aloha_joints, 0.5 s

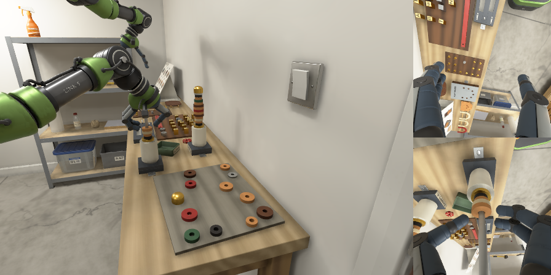R joints -39 7 101 -14 -65 -126, 490 130 143, 4 41 -91, -100 9 0, 41, tips 0 -30 129, 12 30 131, -12 27 130. L joints 43 76 11 -29 -115 -48, 533 707 297, 0 0 -100, -100 0 0, 126, tips 0 75 145, 12 -74 147, -12 -74 147. Torso joints 780. Base. Camera 385 -601 383, 37 86 -36, 92 -40 0
[0.749, 1.318, 0.183, -0.502, -2.002, -0.844, 1.00, 0.000, 0.075, 0.145, 0.012, -0.074, 0.147, -0.012, -0.074, 0.147, -0.677, 0.126, 1.771, -0.245, -1.133, -2.204, 0.33, 0.000, -0.030, 0.129, 0.012, 0.030, 0.131, -0.012, 0.027, 0.130, 0.780, 0.000, 0.000, 0.000]

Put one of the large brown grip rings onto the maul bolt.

[0.749, 1.321, 0.178, -0.501, -2.000, -0.843, 1.00, 0.000, 0.075, 0.145, 0.012, -0.074, 0.147, -0.012, -0.074, 0.147, -0.658, 0.112, 1.814, -0.228, -1.157, -2.230, 0.34, 0.000, -0.031, 0.129, 0.012, 0.030, 0.131, -0.012, 0.030, 0.130, 0.780, 0.000, 0.000, 0.000]
